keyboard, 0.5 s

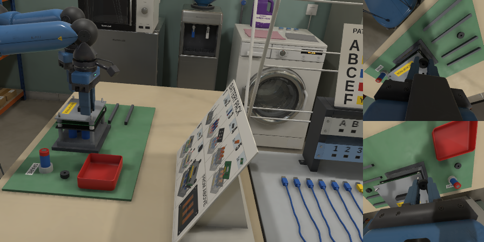R -245 458 996, 0 100 0, -15 0 -99, 23. L -321 457 1167, 0 100 0, 77 0 64, 24. Base. Camera 1414, 3 43 90, 100 -7 0

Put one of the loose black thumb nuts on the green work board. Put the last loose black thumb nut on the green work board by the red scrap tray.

R> a26 f19 s62 e33 x23 L> d41 f16 w59 e54 x24
